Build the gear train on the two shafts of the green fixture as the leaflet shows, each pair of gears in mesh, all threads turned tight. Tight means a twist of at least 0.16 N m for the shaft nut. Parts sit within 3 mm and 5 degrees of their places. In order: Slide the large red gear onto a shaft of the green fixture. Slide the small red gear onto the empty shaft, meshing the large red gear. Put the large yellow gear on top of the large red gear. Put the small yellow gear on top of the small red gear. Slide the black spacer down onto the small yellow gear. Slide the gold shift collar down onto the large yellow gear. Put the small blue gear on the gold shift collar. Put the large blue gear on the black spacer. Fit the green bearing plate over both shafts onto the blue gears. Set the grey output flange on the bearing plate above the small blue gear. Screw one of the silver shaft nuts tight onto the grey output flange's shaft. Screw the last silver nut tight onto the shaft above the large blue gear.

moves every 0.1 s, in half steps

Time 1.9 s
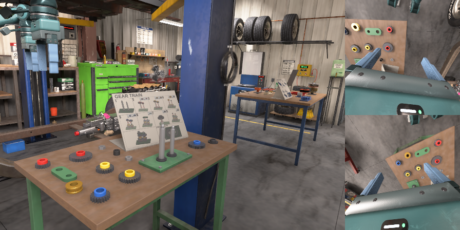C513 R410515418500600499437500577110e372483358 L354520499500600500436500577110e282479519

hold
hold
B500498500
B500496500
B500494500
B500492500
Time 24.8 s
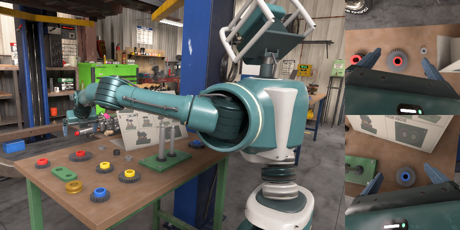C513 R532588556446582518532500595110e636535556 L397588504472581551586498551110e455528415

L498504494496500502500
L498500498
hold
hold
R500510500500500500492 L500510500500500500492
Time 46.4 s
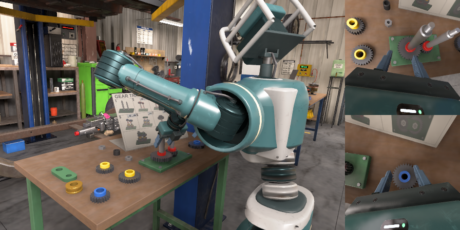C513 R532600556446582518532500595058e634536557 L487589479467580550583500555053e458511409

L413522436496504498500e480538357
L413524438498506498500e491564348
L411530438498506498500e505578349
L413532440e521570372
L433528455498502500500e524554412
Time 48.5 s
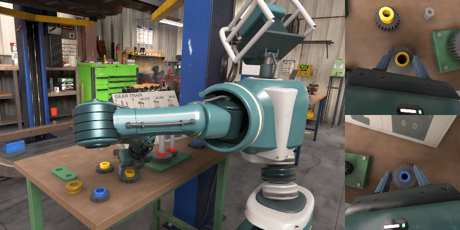C513 R532600556446582518532500595058e634537557 L459609459470582549586500552056e459536365

hold
L500500500500500500471
hold
hold
hold
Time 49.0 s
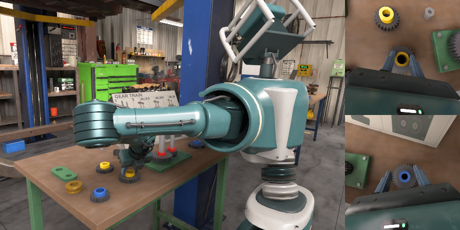C513 R532600556446582518532500595058e634537557 L459609460470582549586500552037e459536365

hold
hold
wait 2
L502476502
L504450504
L513422515
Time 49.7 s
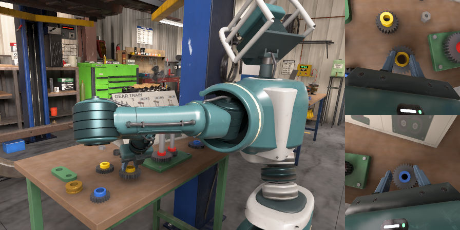C513 R532600556446582518532500595058e634537557 L460603460471582549586500552037e459535364

L522408526
L529406534
L531408540e491450547
L535412544502498500500e490446553
L537416545e494444561
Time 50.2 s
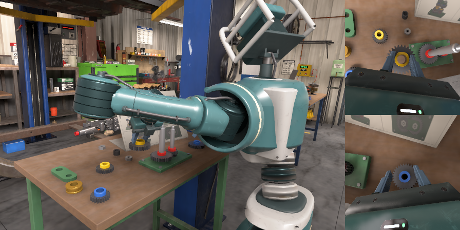C513 R532600556446582518532500595058e634536557 L468579470470582549585500553037e457523373

L538420547
L540422551500498502500
L542428555
L547438561502498500500
L551458568502498500500e515456591
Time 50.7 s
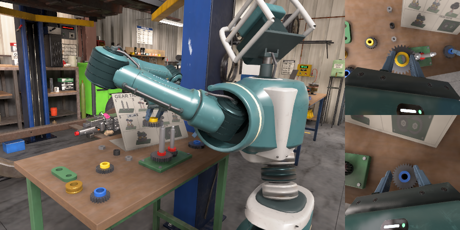C513 R532600556446582519532500595058e633536557 L480561485469582548584500554037e457509393

L551480570500496500500e519462597
L540500555e516480577
L525510534e509494547
L511508515
L504502506
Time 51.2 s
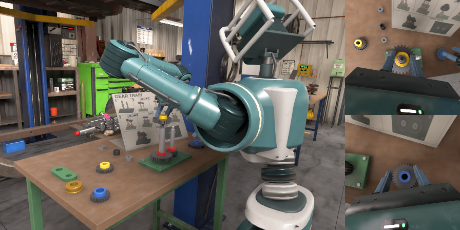C513 R532600556446582518532500595058e633536557 L487562496468582547583500555037e461504410

L500500502
hold
hold
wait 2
L502502500
L502514502
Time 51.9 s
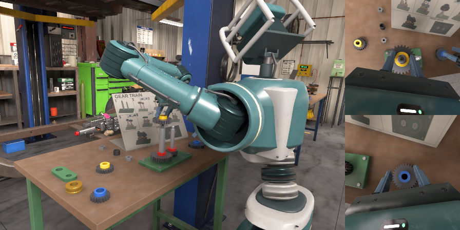C513 R532600556446582518532500595058e634536557 L487562497468582548583500555037e461505411

L502522504
L502520502
L502518500
L502520500
L500528500
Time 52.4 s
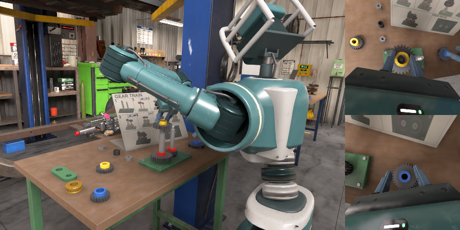C513 R532600556446582518532500595058e634536557 L487568497468582548583500555037e460508413

L500542500
L500556498
L500562500
L500564500
L498562500
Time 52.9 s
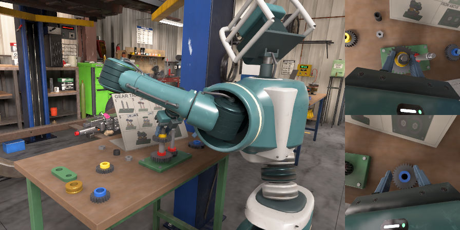C513 R532600556446582518532500595058e634536557 L488584497468582547583500555037e458516417

L498554500
L500542500
L500532500
L500522500
L500512500
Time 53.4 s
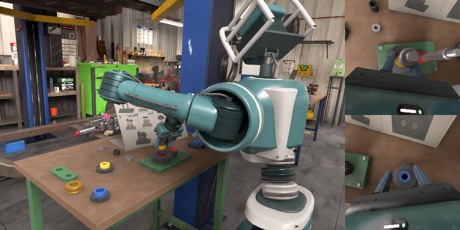C513 R532600556446582518532500595058e634536557 L488596497469582548583500555037e456524420

hold
hold
L498502500500500500515
L498500500
hold
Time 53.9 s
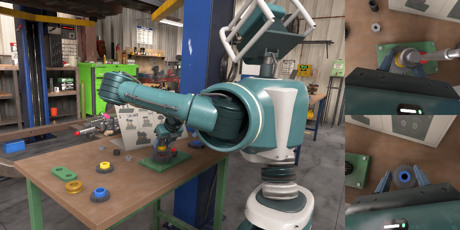C513 R532600556446582518532500595058e634536557 L487596497469582548583500555051e456525420

hold
hold
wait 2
L507474491
L512448477
L514442449500496500500e499458462
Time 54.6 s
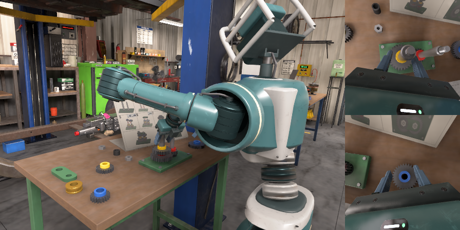C513 R532600556446582518532500595058e634536557 L489590495469582548583500555052e456521418

L506452423500494500500e496462440
L474470422500494500500e489482411
L435488435500496500503e488504387
L410506454500496500500e492518388
L400518471e499526408
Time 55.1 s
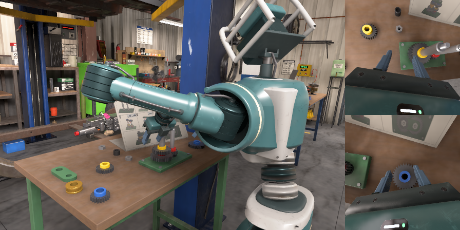C513 R532600556446582518532500595058e634536557 L475584477466582547581500559055e454518393

L396524481500498500500e502530422
L397526487500496500500e504524442
L395528492
L395530494500494500500
L400534497500492500503
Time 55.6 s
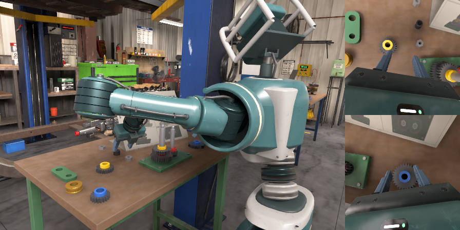C513 R532600556446582518532500595058e634536557 L447592474465582545578499562055e455525378

L404536501500492500500
L424530504500494502500e497508510
L446520504500496502500
L472510504
L490504503500498500500
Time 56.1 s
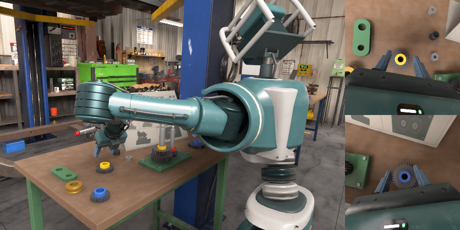C513 R532600556446582518532500595058e634537557 L432598474463582543576500565058e454528380

hold
hold
L500500500
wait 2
L500516500
L500530500
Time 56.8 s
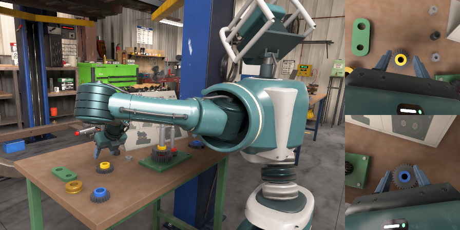C513 R532600556446582518532500595058e634537557 L431600475462582543575500566058e454529380

L500536500
L500536500
L500532500
L500524500
L502514500
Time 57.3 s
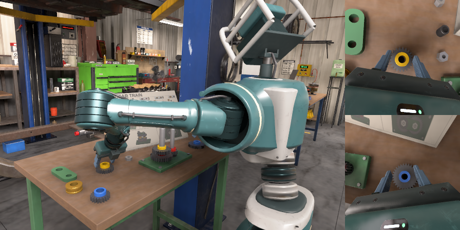C513 R532600556446582518532500595058e634537557 L431609475462582543575500566058e453533382

hold
hold
L500500500500500500468
L498500500
hold
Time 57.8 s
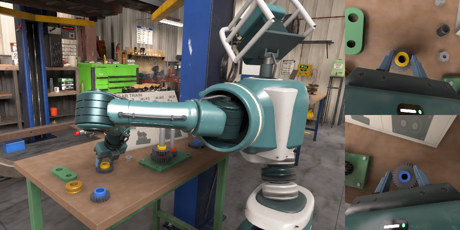C513 R532600556446582518532500595058e634537557 L431609475462582543575500566042e453533382

hold
hold
L500500500
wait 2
L502476502e502480496
L508448505
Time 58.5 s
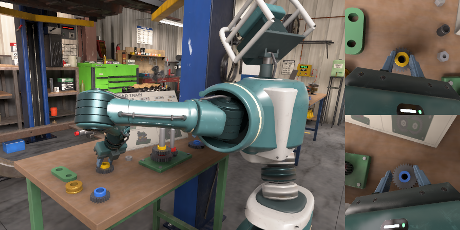C513 R532601556446582518532500595058e634537557 L431608474463582543575500566037e453532382

L527424518
L546418527
L557418534500498500500
L561422538e503456538
L563424540502498500500e505452542
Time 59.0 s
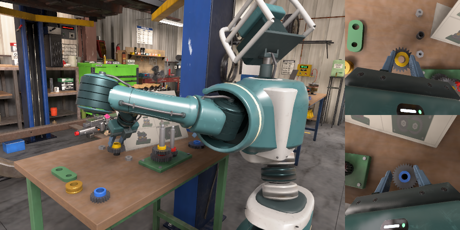C513 R532600556446582518532500595058e634537557 L442590481462582542575500566037e454522387

L563426540
L565428539500498500500
L565430541
L567432541500498502500
L571436541
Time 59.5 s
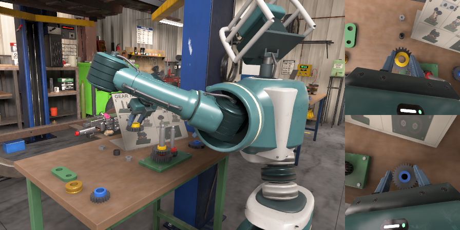C513 R532600556446582518532500595058e634536557 L461568493461582542573500568037e457511400

L575444543500498500500e527454564
L579454544502496500500e531456570
L585468544502496500500e536464576
L589486542500496500500e538474579
L587510538500494500500e540486581
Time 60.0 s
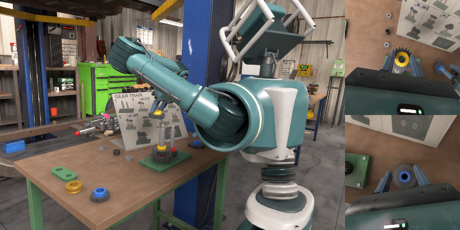C513 R532600556446582518532500595058e633536557 L483558505460582540571500570037e465501420

L583530532500494500500e538496579
L564536521500496500500e531504562
L541530511e521506541
L520518505502498500500
L508506501
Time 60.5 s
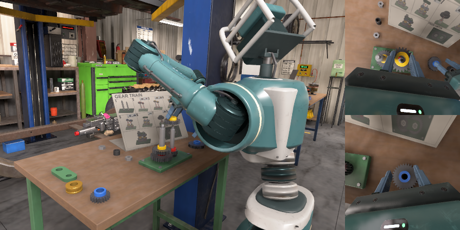C513 R532600556446582518532500595058e634536557 L497566510458582539568500573037e472501435

L502500500500500500500
hold
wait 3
L502504500
L502516502
L502524504
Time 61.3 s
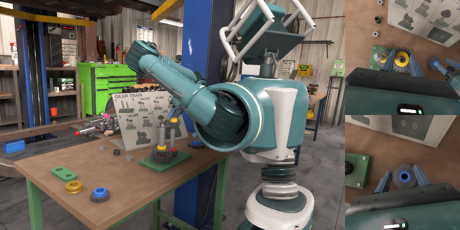C513 R532600556446582518532500595058e634536557 L498567510458582539568500573037e472502436

L502524502
L502522500
L502522500
L500532500
L500550498
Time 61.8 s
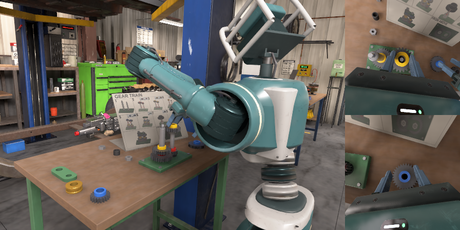C513 R532600556446582518532500595058e634536557 L498576511458582539568500573037e472506439

L500562500500498500500
L498564500
L498552500
L498536500
L498524500
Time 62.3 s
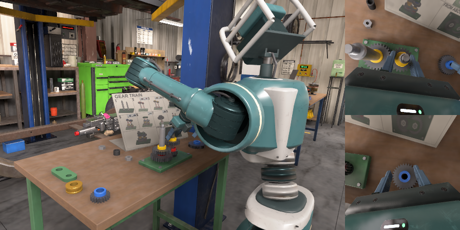C513 R532600556446582518532500595058e634536557 L499590511458582539568500574037e471515443

L498518500
L498518500
L498518500
L498512500
hold
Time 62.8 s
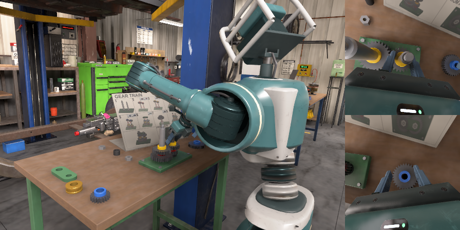C513 R532600556446582519532500595058e634536557 L499596511458582539568500574037e471518444

hold
L498504500500500500516
L498500500
hold
hold
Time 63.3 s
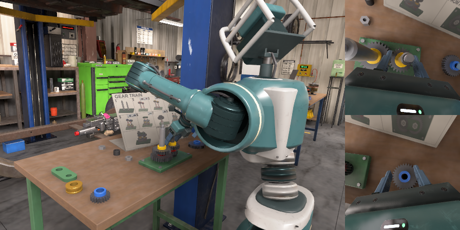C513 R532601556446582518532500595058e634536557 L498596511458582539568500574053e471518444

hold
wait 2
L506474498
L504448498498500498500
L481440519493504492500
L451446546489508489500
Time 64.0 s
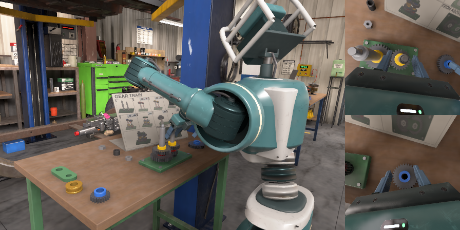C513 R532600556446582518532500595058e634536557 L499588511459583538568500573053e470513441

L428456555489508491500
L415474546494506494500e487502481
L404498529502504502500
L397520514509502507500
L396534502511502509500
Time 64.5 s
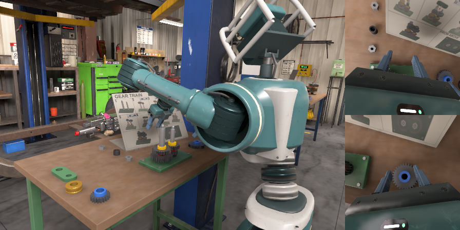C513 R532600556446582518532500595058e634537557 L474583522464585537572500570053e465516435

L397536495509504507497
L403538489506504506500
L403542485504504502500
L405546483502504502500e480530467
L410542482500504502500e486522477
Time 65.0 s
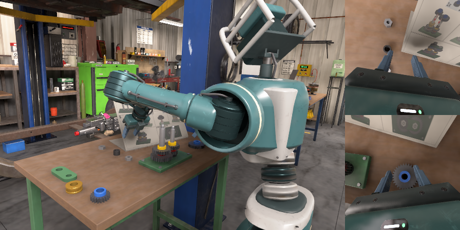C513 R532600556446582518532500595058e634537557 L447594519462582543574500567050e458525425

L427534485e491520483
L447524490
L472512496
L490502499502500500500
L498500500
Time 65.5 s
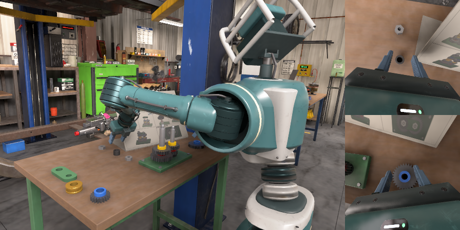C513 R532600556446582518532500595058e634537557 L434600517462582543575500566050e457529422

hold
hold
hold
hold
L500518498
L500536498
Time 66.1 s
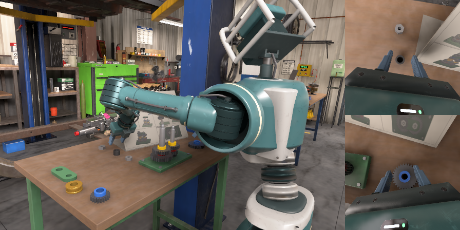C513 R532600556446582518532500595058e634537557 L434602516462582543575500566050e457529422

L500544498
L498540500
L500534500
L500528500
L500516500
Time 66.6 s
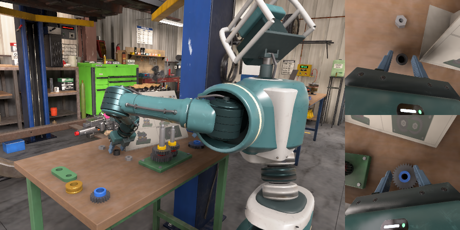C513 R532600556446582518532500595058e634537557 L434611516462582543575500566050e457535424

hold
hold
L500500500500500500470
hold
hold
